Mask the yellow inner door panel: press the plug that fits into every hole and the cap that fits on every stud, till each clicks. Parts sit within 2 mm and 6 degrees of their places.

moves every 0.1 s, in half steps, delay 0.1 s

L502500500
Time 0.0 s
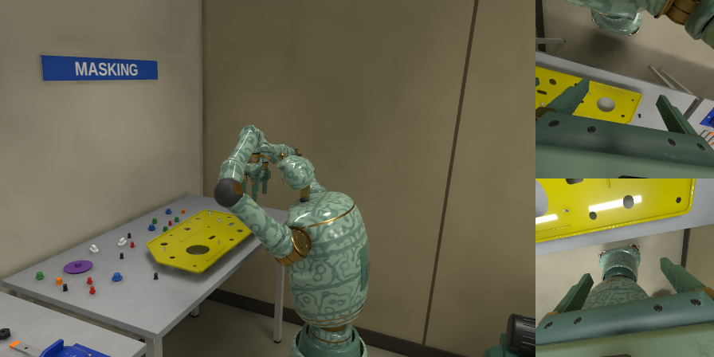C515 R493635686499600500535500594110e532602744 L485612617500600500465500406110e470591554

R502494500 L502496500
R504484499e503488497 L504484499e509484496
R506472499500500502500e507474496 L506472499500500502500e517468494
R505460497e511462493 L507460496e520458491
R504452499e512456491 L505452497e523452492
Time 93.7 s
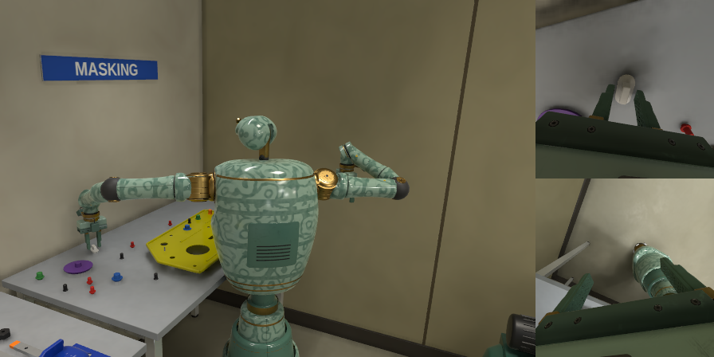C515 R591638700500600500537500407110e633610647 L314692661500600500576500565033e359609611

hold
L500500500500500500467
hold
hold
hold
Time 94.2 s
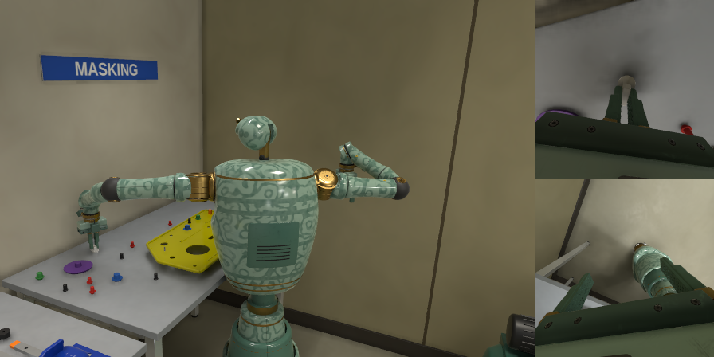C515 R591638700500600500537500407110e633610647 L314692661500600500576500565011e359610612

L499494498
L499476498
L503454501501502502500
L522436505500510500500
L543426514500520500500
L568442520500524500500
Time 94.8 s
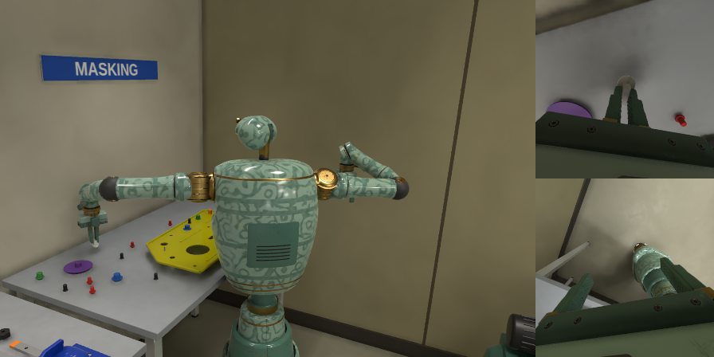C515 R591637700500600500537500407110e633610647 L317681662500600500579500561011e360606604

L587464525499524498500
L597480526499526498500
L602490525499526498500
L602496523499524498500
L604498522501524497500
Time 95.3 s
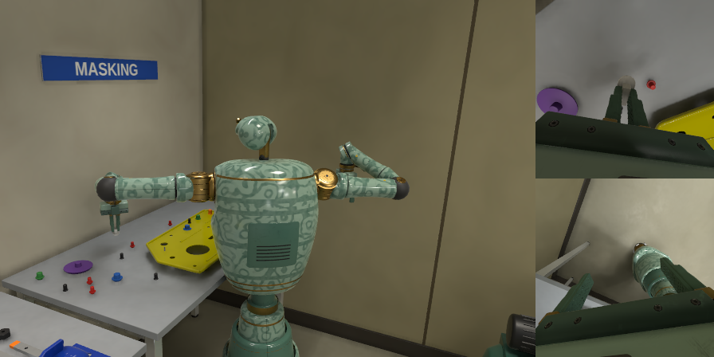C515 R591638700500600500537500407110e633610647 L342673669499600500591501541011e360605599

L606500521501526497500
L605500519499526498500
L604500517499524498500
L603500515499524498500
L606500513498526497500
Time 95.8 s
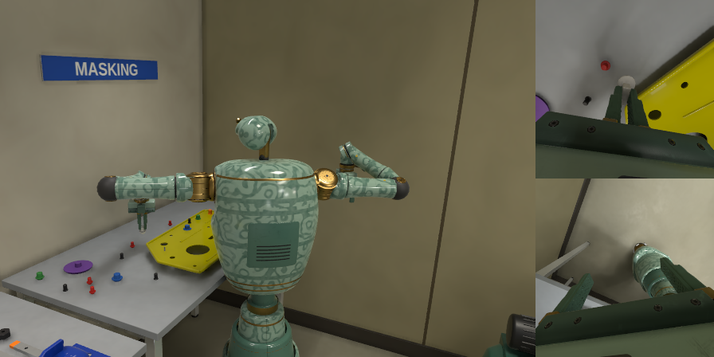C515 R591638700500600500537500407110e633610647 L370673675499600500598501518011e360606604

L606498513501526497500
L605498512501524497500e497500553
L604500510499524498500
L604498510499526498500
L605500507499526498500
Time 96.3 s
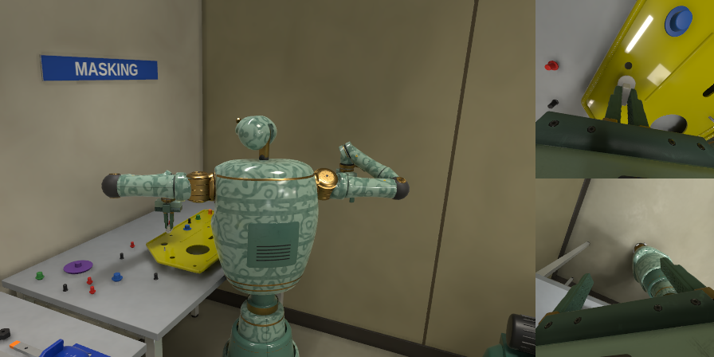C515 R591638700500600500537500407110e633610647 L398673678499600500600501495011e360607620

L604498506501524497500
L603498504501524497500
L604500503499524498500
L600500503499526498500
L581498503499526498500e536502579
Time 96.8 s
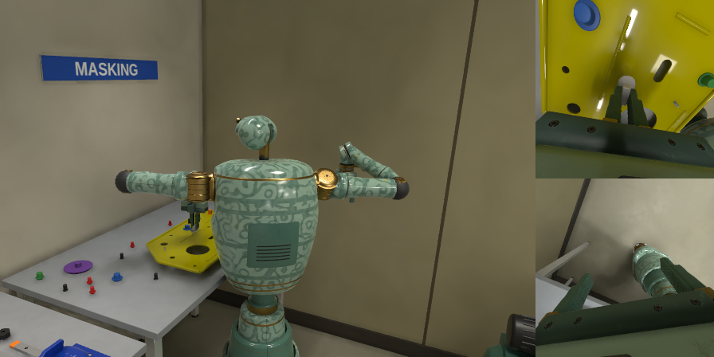C515 R591637700500600500537500407110e633610647 L427673680499600500596501471011e367609645

L558498500501522497500e531498556
L531498498501514497500
hold
L500500500500500500500
hold
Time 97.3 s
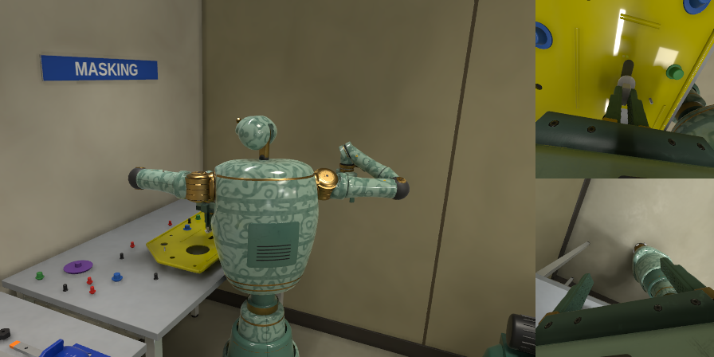C515 R591638700500600500537500407110e633610647 L438672680500600500591500458011e371609653

L501502502
L505510513
L512522523
L511532522
L505536513
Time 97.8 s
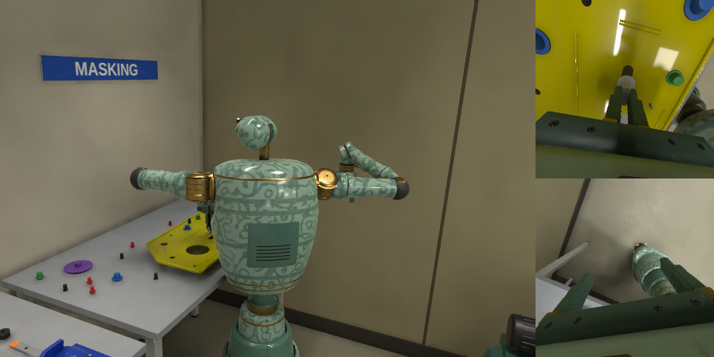C515 R591638700500600500537500407110e633610647 L439676683500600499591500458011e373612656

L502530503
L500522500
L502516499
L500514500
L498512501
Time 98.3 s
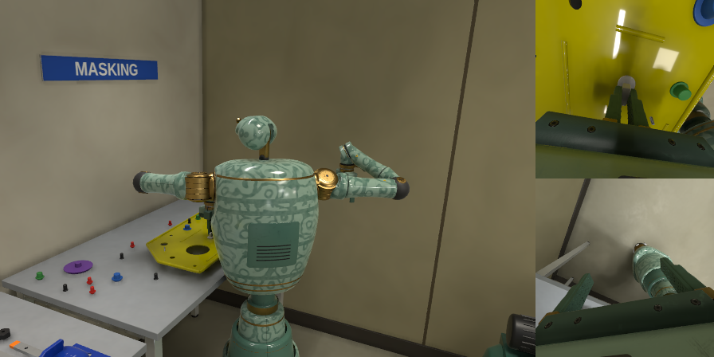C515 R591638700500600500537500407110e633610647 L440683684500600500591500458011e374615657

L498512501
hold
hold
L498506501502500499523
L498500501
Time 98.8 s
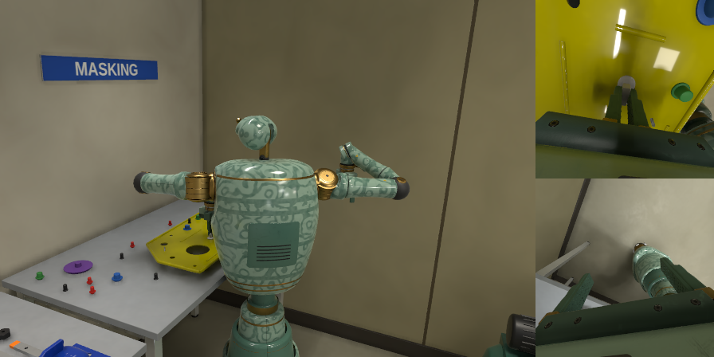C515 R591638699500600500537500407110e633610647 L440683684499600499591500458013e374615657

hold
L500492500
L499474498
L490456499
L457454491
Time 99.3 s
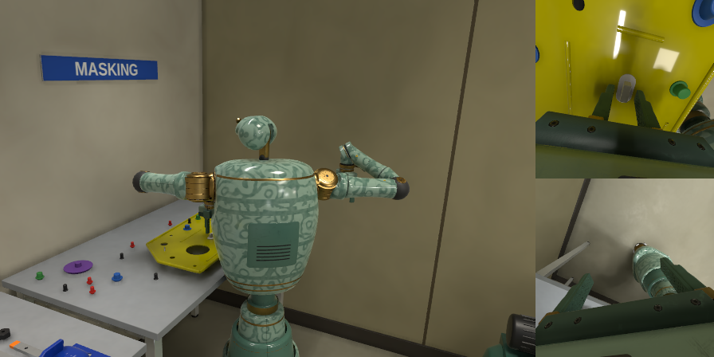C515 R591638700500600500537500407110e633610647 L439678685500600500591500458034e373612656

L420462483
L404476476
L399488472
L401496466
L402498461
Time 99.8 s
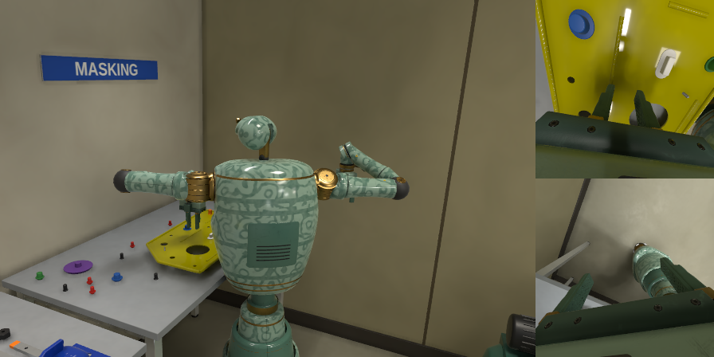C515 R591638700500600500537500407110e633610647 L414672678501600500591499458034e361607628

L403500455
L403500451
L405500447499500503500
L409500442
L412500439e519500400
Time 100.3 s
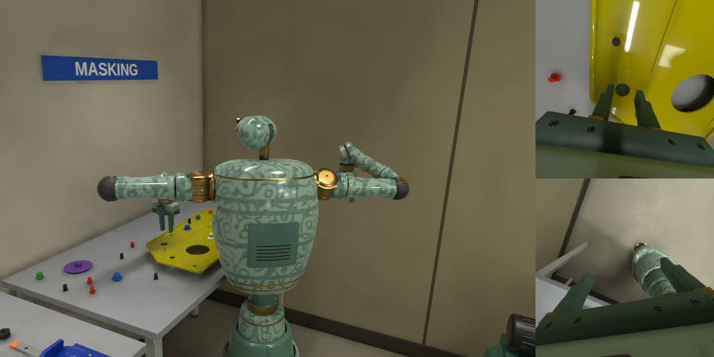C515 R591638700500600500537500407110e633610647 L388672664501600500591500458034e361605597

L414500435e527502405
L419500432e532500413
L421500426e536494420
L424500424e539496425
L428498422
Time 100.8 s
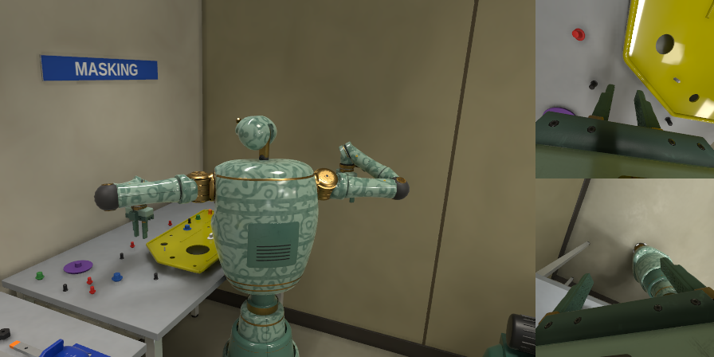C515 R591638700500600500537500407110e633610647 L366672645501600501591499458034e370605572

L432498417
L437498414
L440498412499500503500e542490449
L444500410e540492455
L449504407e541490459
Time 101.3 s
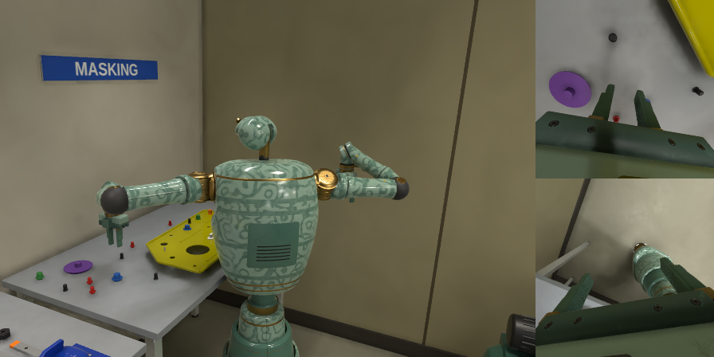C515 R591637700500600500537500407110e633609647 L348672621500600501591500458034e382602557

L455508406e538492466
L460516405e535498469
L464524409e530502475
L476528428e522506482
L485528451e513508490
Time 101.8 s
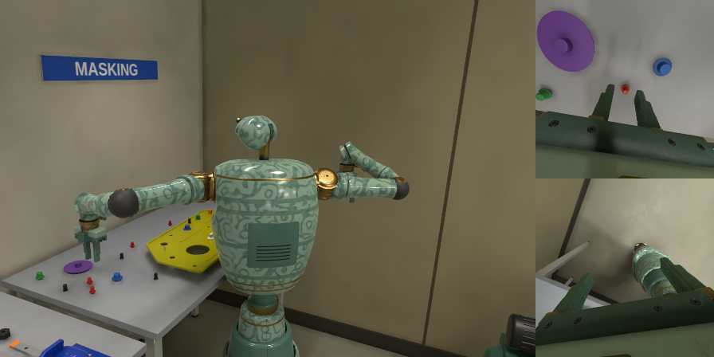C515 R591637699500600500537500407110e633610647 L338678596500600501591500458034e391602549

L493518476e505506497
Le502502499
hold
hold
L502516499
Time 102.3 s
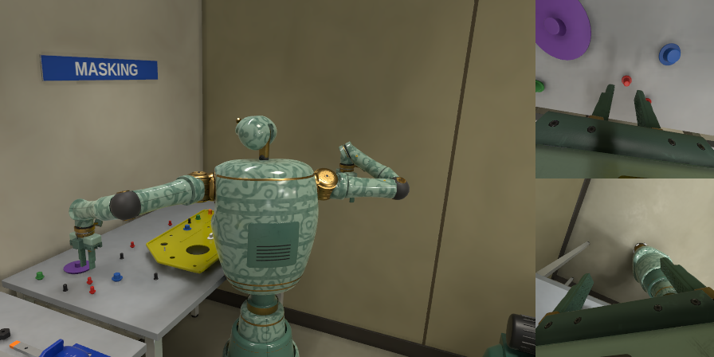C515 R591637700500600500537500407110e633610647 L337680593500600500591500458034e391602549

L504532500
L504538500
L504536500
L502530499e498520501
L500524500e500516500
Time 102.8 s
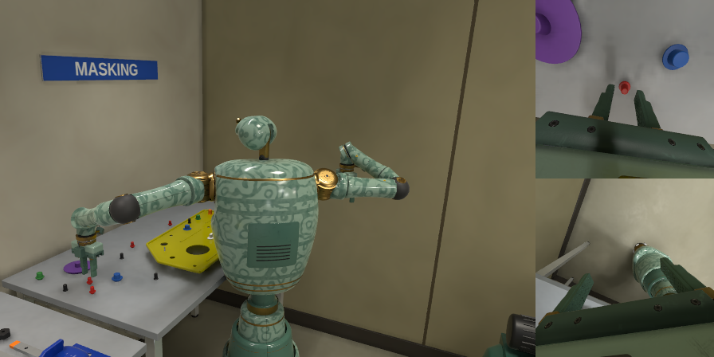C515 R591637700500600500537500407110e633609647 L338689593500600500591500458034e391607550

L500516500e496512505
L500510500
hold
hold
L500500500500500500466
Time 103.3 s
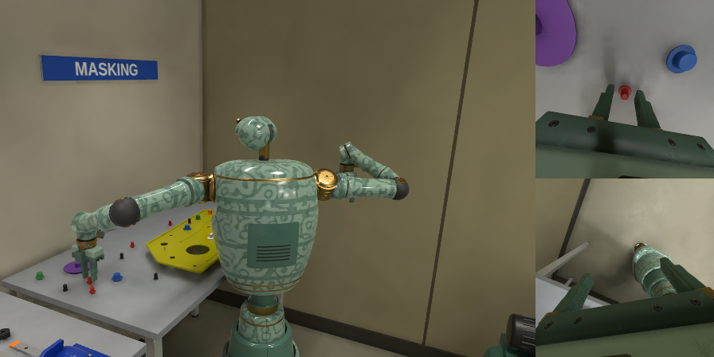C515 R591637700500600500537500407110e633610648 L338692593500600500591500458034e390609550

L500500500
hold
hold
L500496500
L500474500
L501448502
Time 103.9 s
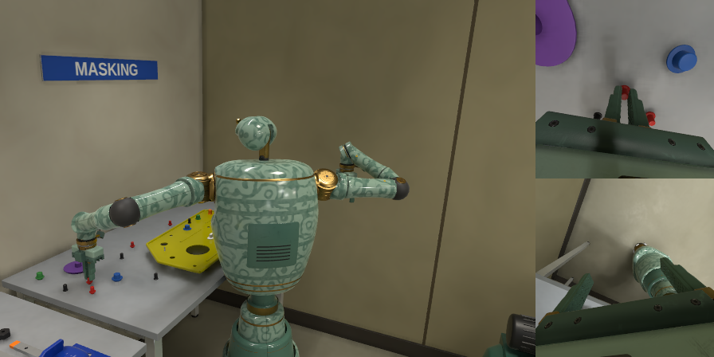C515 R591637700500600500537500407110e633610648 L338691593500600500591500458012e391607550

L508426516e506466494
L515414533e502464499
L526428559e491470508
L537450581e480484517
L544470593e469496526
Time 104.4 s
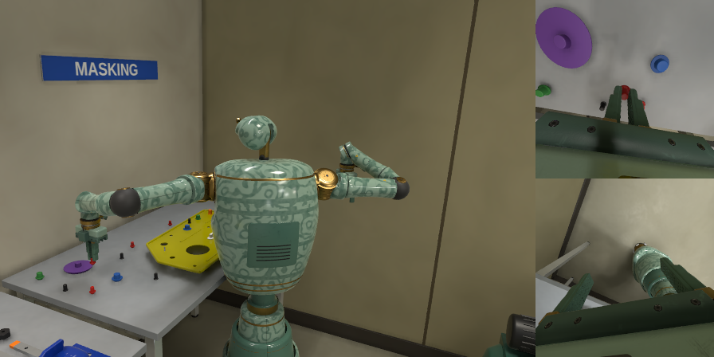C515 R591638699500600500537500407110e633610647 L343672603500600500591500458012e389599551

L549486597e461506533
L550494598e455512538
L551498597e452514548
L555500595e450514556
L556502593e449514563
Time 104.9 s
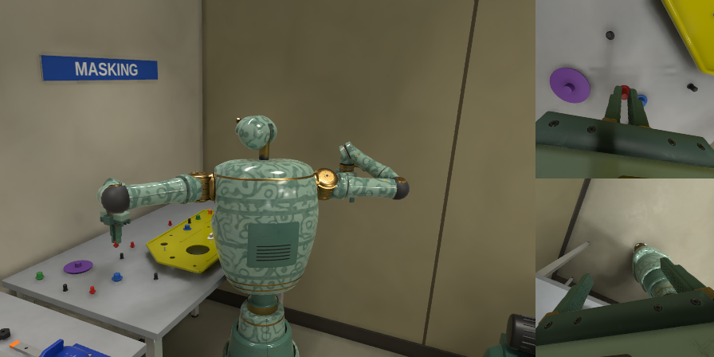C515 R591638700500600500537500407110e633610647 L356669630500600500591500458012e377602563

L557502592e450514572
L561500590e453514577
L562500589
L565500589
L566500586
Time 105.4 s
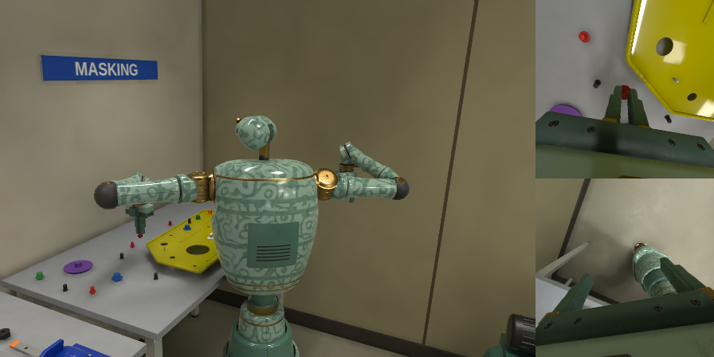C515 R591638700500600500537500407110e633610648 L373669655499600500591500458012e364605586

L567500584501500497500
L568500583
L571500583
L573500582
L573500580e508502610
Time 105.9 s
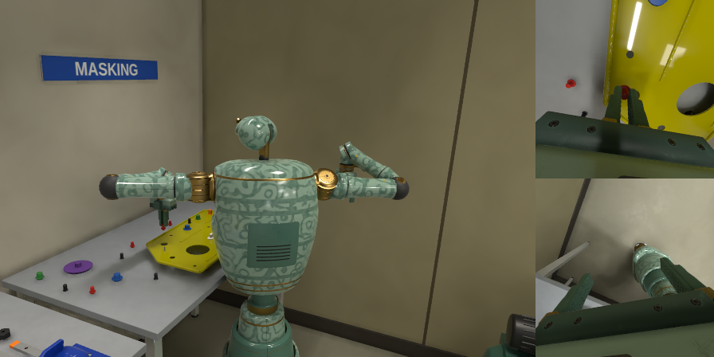C515 R591637700500600500537500407110e633610648 L392669679500600499591500459012e359606618

L574500577e516496609
L576500576e527502607
L577502575e534506603
L581504573
L583508572
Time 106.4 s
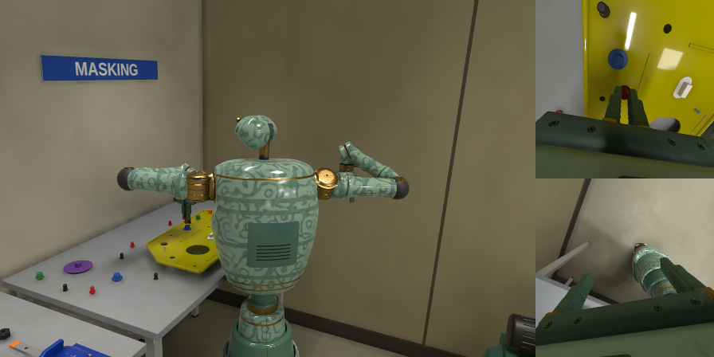C515 R591638700500600500537500407110e633610648 L413669700499600499591500459012e368607648

L581510568
L565514554
L546516538
L523510519
L506502506501500497500
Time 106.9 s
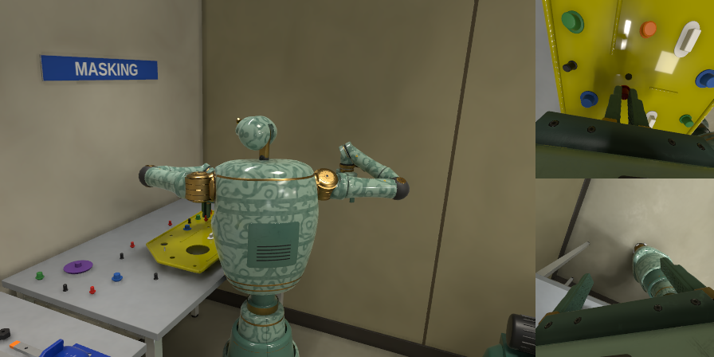C515 R591638700500600500537500407110e633610648 L431672715499600500591501458012e379610665

hold
L499500498
hold
hold
L502524499
L504546500
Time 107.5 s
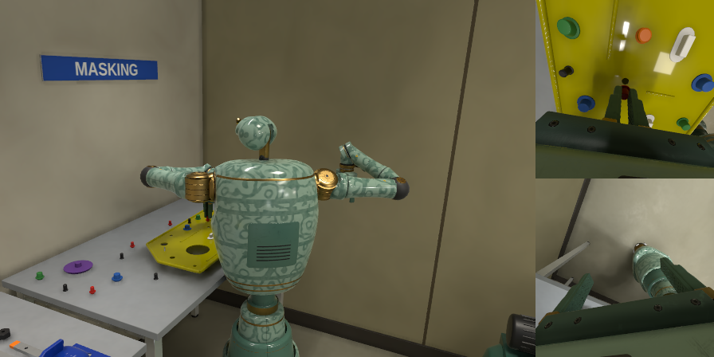C515 R591638700500600500537500407110e633610647 L431673715500600500591500458012e379611664

L503542501
L501526502
L502516499
L501514497
L499512498
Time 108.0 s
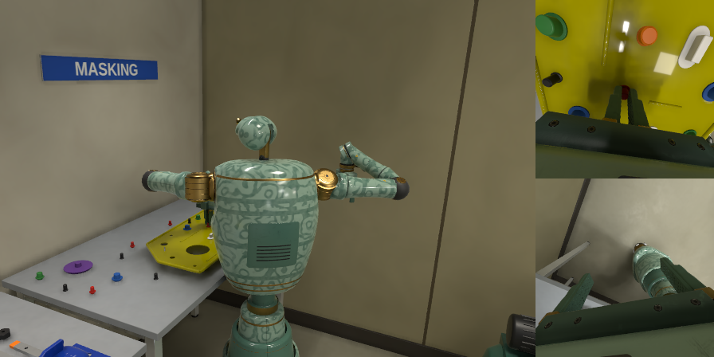C515 R591637700500600500537500407110e633610647 L432681716500600500591500458012e380615665

L499516498
hold
hold
hold
L498508497500500500522
L498500497
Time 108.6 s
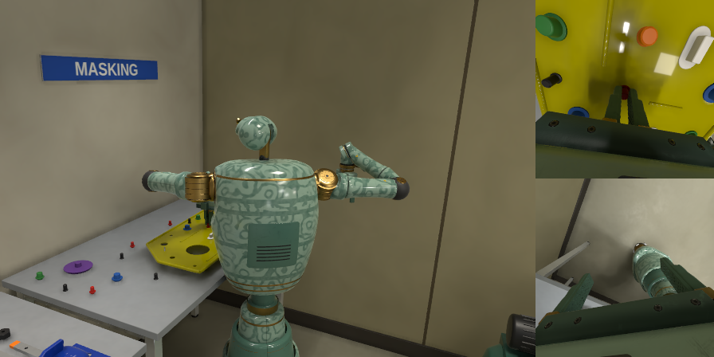C515 R591638699500600500537500407110e633610647 L432682716500600500591500458017e380615665

L499498498
L500490500
L495474496
L485458490
L453460477
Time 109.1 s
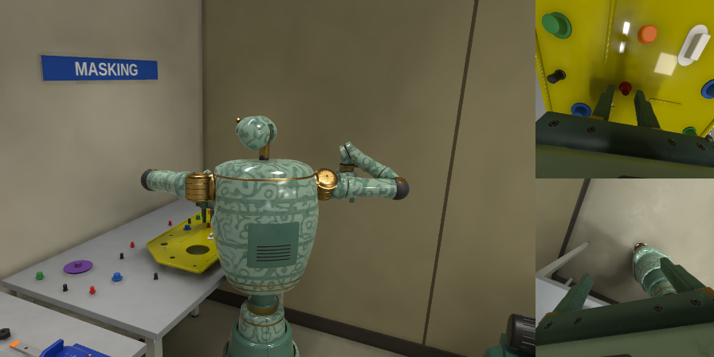C515 R591638700500600500537500407110e633610648 L430677715500600501591500458034e378612663

L421468461
L406480452
L404490448498500501500
L402496449
L403498451
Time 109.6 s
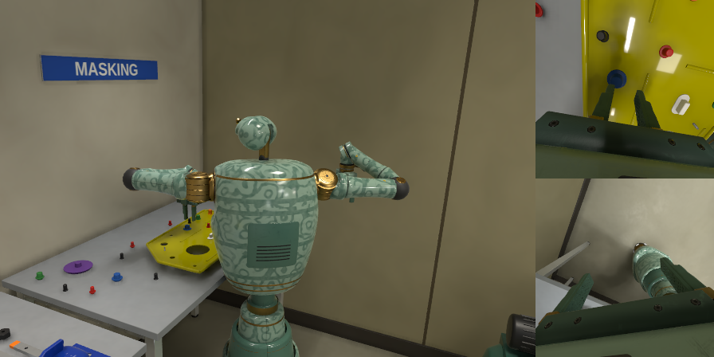C515 R591638700500600500537500407110e633610647 L406672702500600500591500458034e365608642

L403500451
L402500449
L403500451
L403500451
L403502451
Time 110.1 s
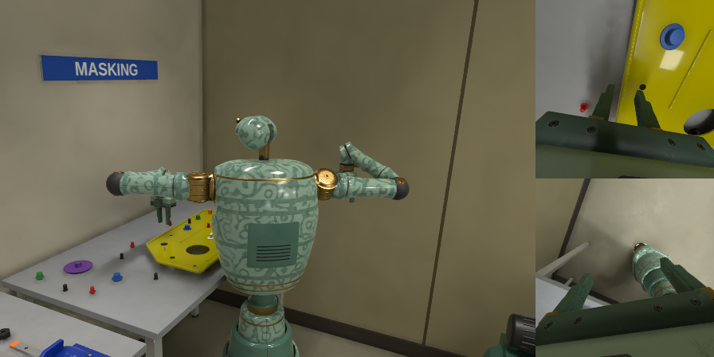C515 R591638700500600500537500407110e633610647 L378672688501600500591499458034e359607618

L403508451
L406518452
L411526453
L430530465
L453528477501500502500
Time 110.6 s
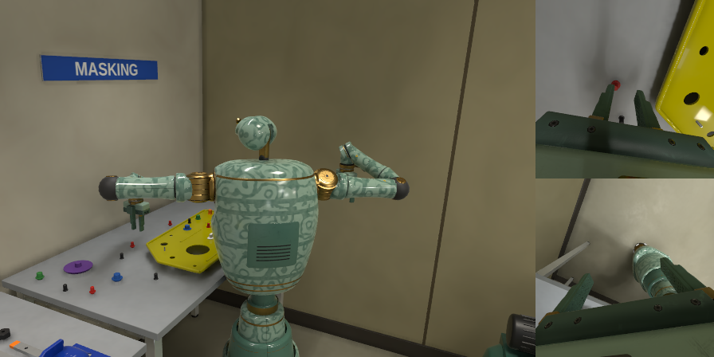C515 R591637699500600500537500407110e633610647 L354678676501600500591499458034e360606605

L477518488
hold
hold
hold
L500500500
L500502500
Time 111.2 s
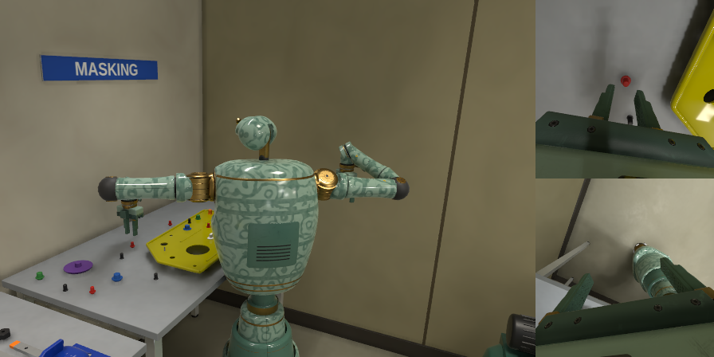C515 R591638700500600500537500407110e633610648 L351680674500600500591500458034e360606604

L502516499
L504530500
L504534500
L502534499
L501530497
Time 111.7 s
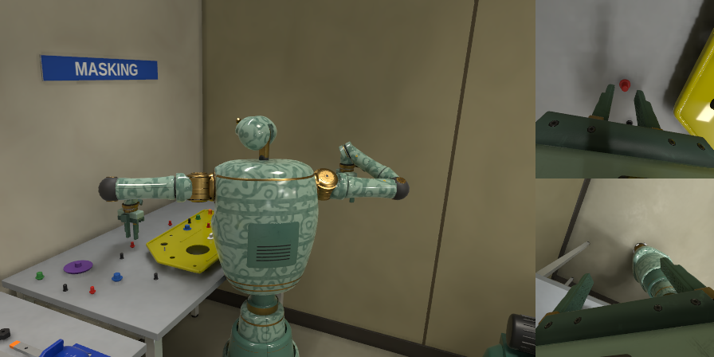C515 R591638700500600500537500407110e633610648 L352687674500600500591500458034e359608606

L502524499
L500516500
L500510500
hold
hold
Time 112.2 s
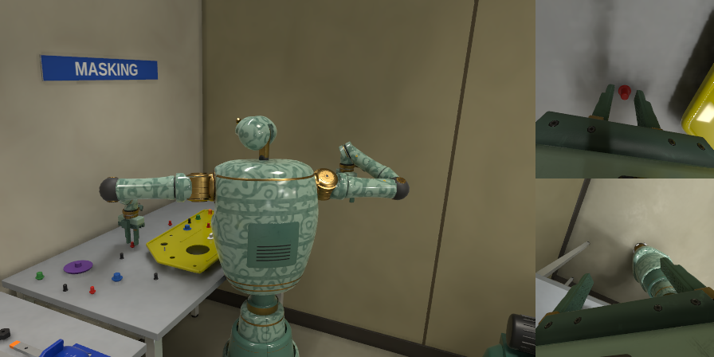C515 R591638700500600500537500407110e633610648 L352692674500600500591500458034e359608607

L499500498500500500466
hold
hold
L500498500
L500494500
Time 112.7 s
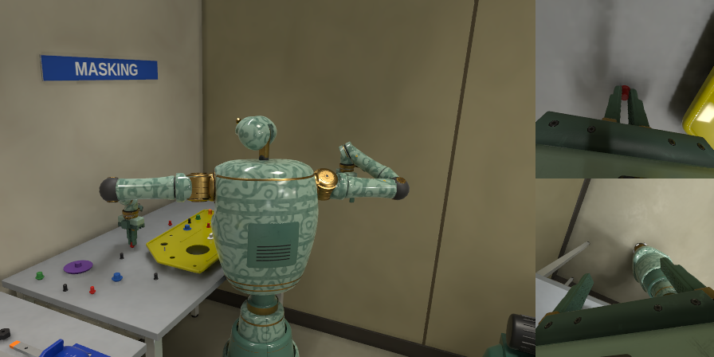C515 R591638700500600500537500407110e633610648 L352692674500600500591500458012e359608607

L500480500
L503460501
L519440505
L538430510
L563448516
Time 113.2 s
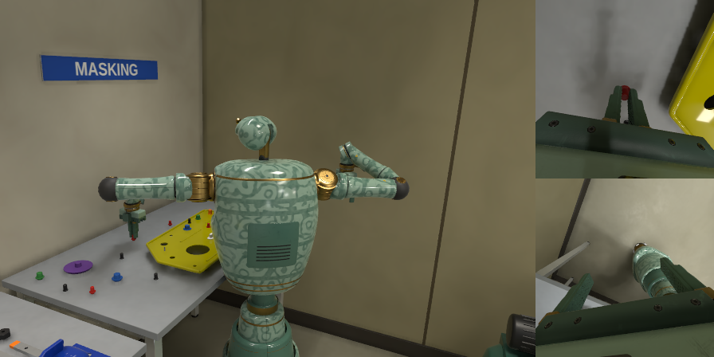C515 R591637700500600500537500407110e633610648 L356680675500600501591500458012e360606604

L584470524
L594484528
L595488527e497500542
L594488525e499498545
L591484523e501494553
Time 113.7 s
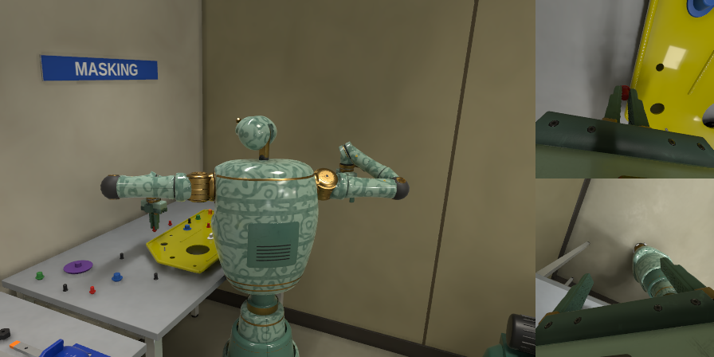C515 R591637700500600500537500407110e633610647 L381674683500600500591500459012e359607614

L571488518e502498543
L548492513
L525498506
hold
hold
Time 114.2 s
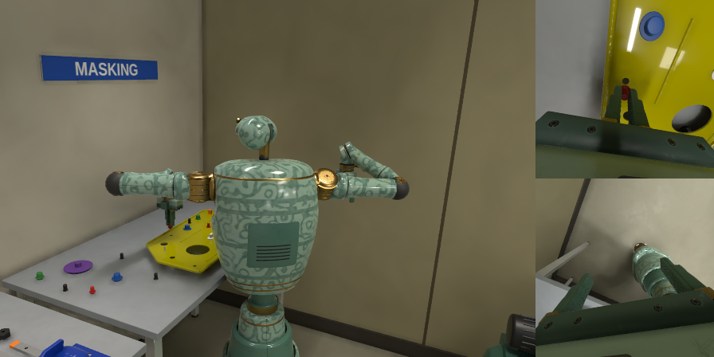C515 R591638700500600500537500407110e633610647 L392672686500600500591500459012e360606621

hold
L503526501
L504550500
L503544501
L500526500
L499516498
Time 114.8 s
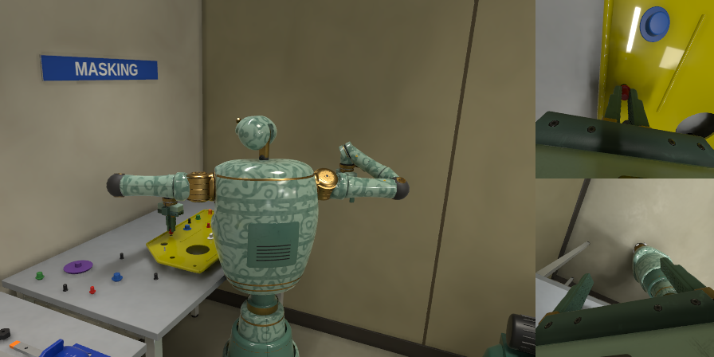C515 R591638700500600500537500407110e633610647 L393681686500600500591500458012e360609623

L499512498
L500510500
L500510500
hold
hold
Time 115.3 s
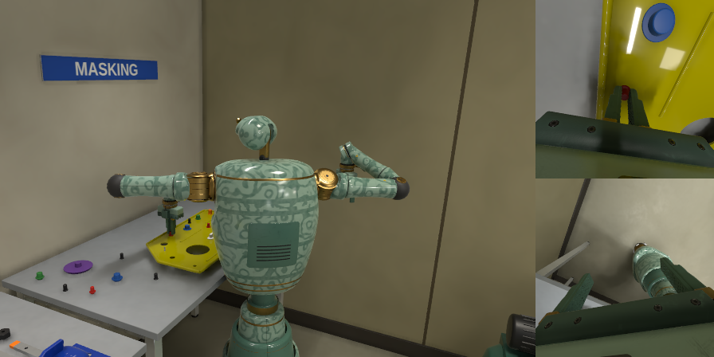C515 R591638699500600500537500407110e633610647 L393683686500600500591500459012e360609623

L500504500500500500522
L500500500
L500498500
L500496500
L500478500
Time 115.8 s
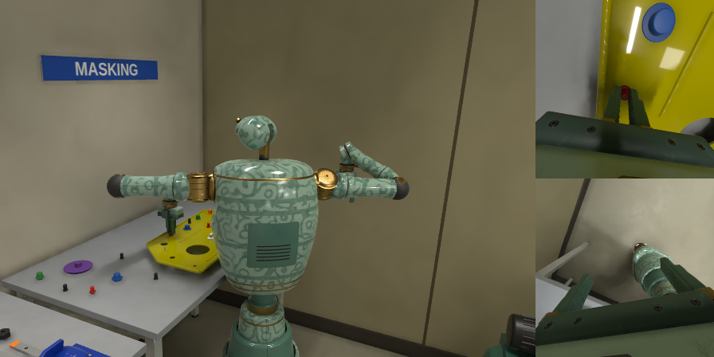C515 R591638700500600500537500407110e633610647 L393683686500600500591500459034e360609623

L494462494
L469462472
L441470449
L429480436
L425488433
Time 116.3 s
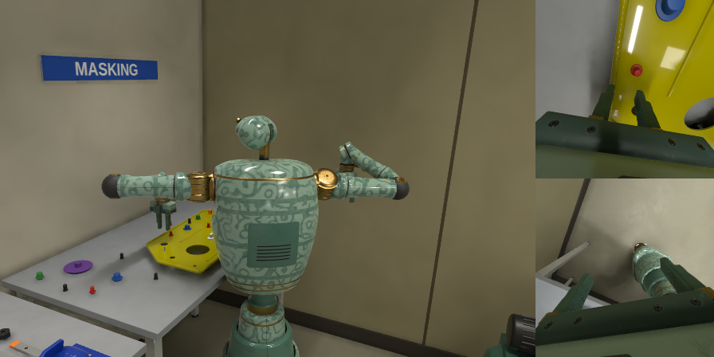C515 R591637700500600500537500407110e633610647 L382674676500600500591500459034e359606608

L426494435
L426498435
L425504433
L426508435e519498438
L426514435e519502446
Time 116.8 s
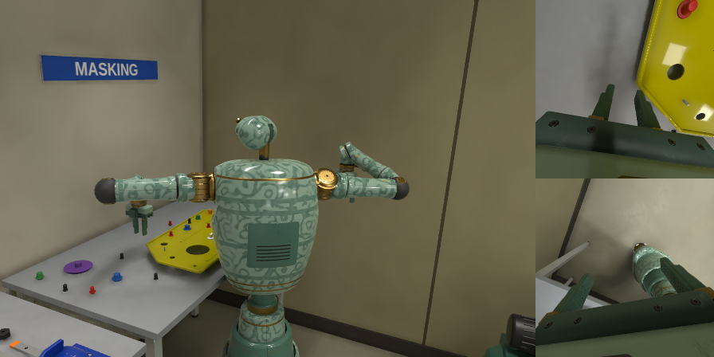C515 R591638699500600500537500407110e633610647 L361675658501600500591499459034e364604586

L431520439e517500455
L446524453499500503500e511498472
L465522469e506500487
L482514485
hold
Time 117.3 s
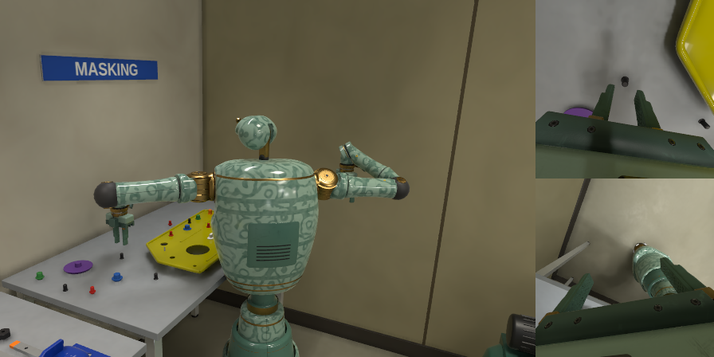C515 R591638700500600500537500407110e633610647 L349680647500600500591500458034e367604579

hold
hold
hold
L504518500
L505536497
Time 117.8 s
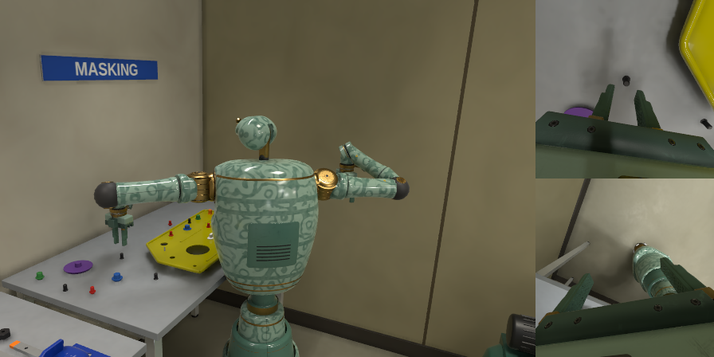C515 R591638700500600500537500407110e633610647 L349682647500600500591500458034e366604580

L503542498
L502540499
L502532499
L500522500
L500516500
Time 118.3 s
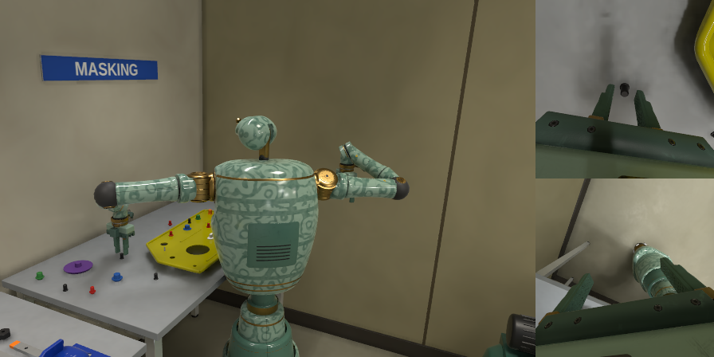C515 R591638700500600500537500407110e633610647 L349692647500600500591500458034e365605583

L502512499
hold
hold
L500498500502500499466
hold
